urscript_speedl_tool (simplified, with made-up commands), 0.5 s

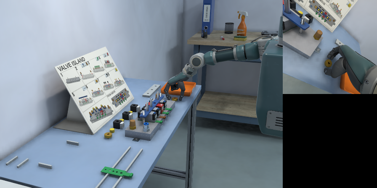R 161 537 1423, -1 100 0, -93 -1 36, 40, tips 15 19 124, 24 74 125, 7 75 125, -10 43 59, -21 39 54. Base. Camera 556, 0 34 94, 100 1 0

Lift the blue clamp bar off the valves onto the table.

speedl(in_tool([0.002, -0.001, -0.014, 0.00, 0.00, 0.00]), a=5)
rq_move(142)
set_thumb([0.000, 0.000, 0.000])
set_index([0.000, 0.000, 0.000])
set_middle([0.000, 0.000, 0.000])
set_ring([0.000, -0.003, 0.010])
set_little([-0.001, 0.000, 0.006])
set_base([0.000, 0.000, 0.000])
